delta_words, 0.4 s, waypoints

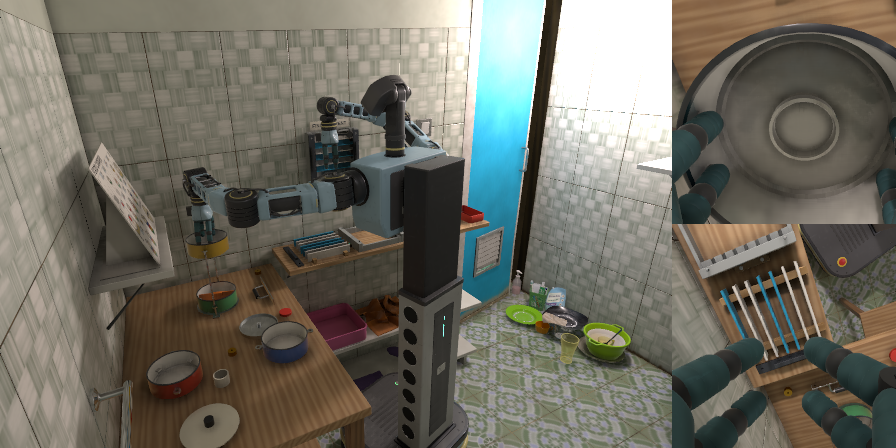R -37 367 1574, 0 100 -1, 8 -1 -100, 22, tips 19 -19 131, 19 19 131, -19 19 131, -19 -19 131. L -482 550 1317, -3 100 8, 20 8 -98, 96, tips 19 69 130, 19 -44 134, -19 -43 134, -19 67 130. Base. Camera 817, -2 37 93, 100 5 0

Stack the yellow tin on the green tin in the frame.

R right 0 open 1t500499500i500500500m500499500r500500500 L down 11 open 16t502519489i500480496m500479496r500516492 B500500500
